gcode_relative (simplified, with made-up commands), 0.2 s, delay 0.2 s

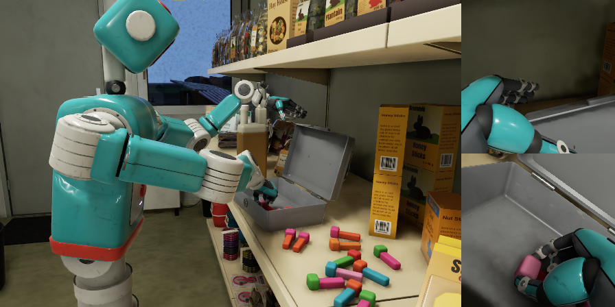R 356 216 23, -11 39 -91, 94 35 4, 9, tips 10 17 82, 10 44 83, 4 29 42, -6 26 38, -14 26 34. L 450 333 241, 51 -59 -63, -84 -51 -20, 63, tips 10 8 81, 14 -69 82, 3 -70 83, -8 -70 80, -19 -69 68. Camera 282 -655 340, -1 98 -21, 100 1 0

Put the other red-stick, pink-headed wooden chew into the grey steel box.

T1 G91 G1 X-0.6 Y-0.4 Z16.1 A0.0 B0.0 C0.0 S12.3
T1 M100 (thumb) -0.1 -9.8 1.6
T1 M100 (index) -0.9 9.5 1.7
T2 G91 G1 X12.6 Y3.0 Z-11.6 A2.9 B1.4 C-1.2 S63.4
